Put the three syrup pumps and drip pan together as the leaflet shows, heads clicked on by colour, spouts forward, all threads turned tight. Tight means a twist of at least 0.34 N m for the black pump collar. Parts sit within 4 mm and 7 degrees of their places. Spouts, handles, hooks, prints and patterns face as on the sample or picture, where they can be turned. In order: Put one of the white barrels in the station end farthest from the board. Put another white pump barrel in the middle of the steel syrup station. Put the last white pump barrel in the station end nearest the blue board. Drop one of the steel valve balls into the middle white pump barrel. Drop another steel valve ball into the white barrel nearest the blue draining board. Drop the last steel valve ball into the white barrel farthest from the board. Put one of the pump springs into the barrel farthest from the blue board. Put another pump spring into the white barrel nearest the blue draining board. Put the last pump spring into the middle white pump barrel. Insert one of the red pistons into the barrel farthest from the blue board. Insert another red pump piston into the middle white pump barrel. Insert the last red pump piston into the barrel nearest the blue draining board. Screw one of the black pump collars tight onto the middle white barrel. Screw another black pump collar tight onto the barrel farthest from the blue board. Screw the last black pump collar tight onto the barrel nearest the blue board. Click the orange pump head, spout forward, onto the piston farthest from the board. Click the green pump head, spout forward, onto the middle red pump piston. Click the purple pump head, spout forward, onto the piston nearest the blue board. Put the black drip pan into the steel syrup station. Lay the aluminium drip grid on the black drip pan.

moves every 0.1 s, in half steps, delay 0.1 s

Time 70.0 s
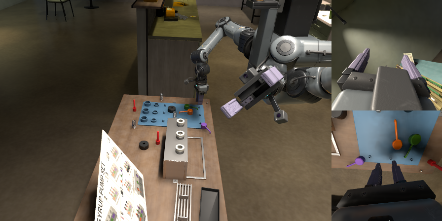C532 R559714622500600500479500598030e597611675 L542563368448478417442580516094e649553407

R545526591
R543528590
R543528590e578490487
R542526589e568492488
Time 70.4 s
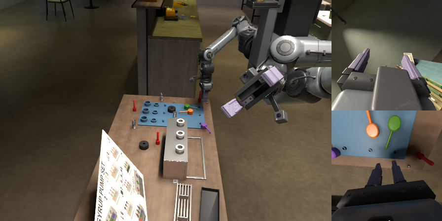C532 R569720642500600500479500598030e620608675 L542563368448478417442580516094e649553407

R540526583e553492490
R534530568e529494494
R523538547e506502499
R512536526e491508499
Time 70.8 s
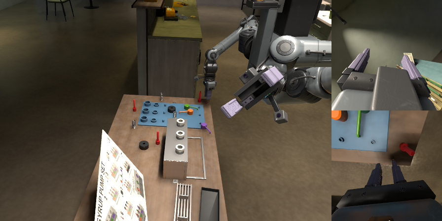C532 R578727660500600500479500598030e631607673 L542563368448478417442580516094e649553407

R504526509
R499516502
hold
hold
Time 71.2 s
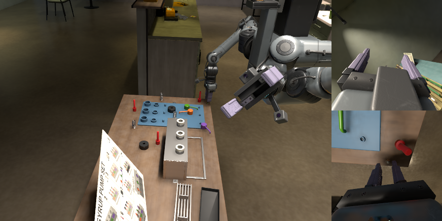C532 R579733664500600500479500598030e629608674 L542563368448478417441580516094e649553407

hold
hold
hold
R499508502
R500516504e480496506
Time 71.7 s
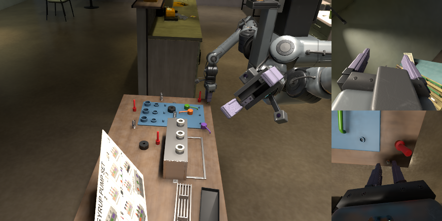C532 R579733664500600500479500598030e629608674 L542563368448478417441580516094e649553407

R498526503e461492509
R498532503e448496508
R499528502e456498506
R500520500e470500503
